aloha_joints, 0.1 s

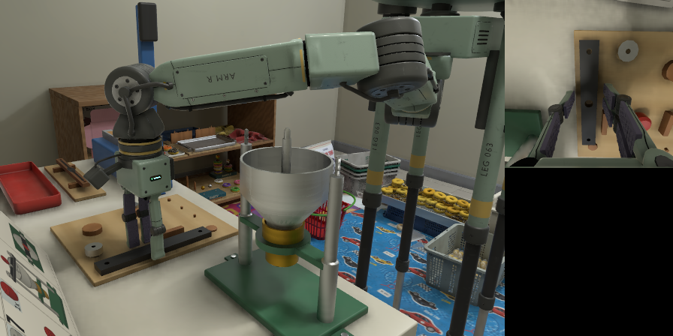R joints -25 108 105 77 69 81 -46, 816 -124 834, -1 1 -100, -3 -100 -1, 48. Torso joints 602. Camera 1096 428 1158, -64 -70 -31, -74 67 1
[-0.442, 1.890, 1.825, 1.344, 1.197, 1.416, -0.797, 0.40, 0.602]

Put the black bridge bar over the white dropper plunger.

[-0.446, 1.890, 1.825, 1.351, 1.199, 1.411, -0.799, 0.40, 0.602]
